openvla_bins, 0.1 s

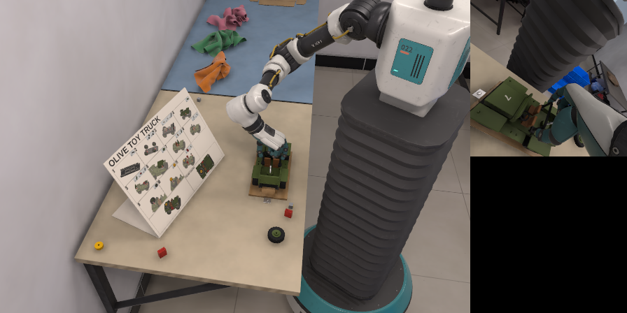R 124 -4 1394, 1 71 70, 99 11 -13, 39, tips 16 10 125, 15 83 125, 7 45 63, -10 43 56, -22 42 51. Base. Camera 1877, -1 -72 -70

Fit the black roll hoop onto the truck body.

128 128 128 128 128 128 64 128 128 128 128 128 128 128 128 128 128 128 128 128 128 128 128 128 128
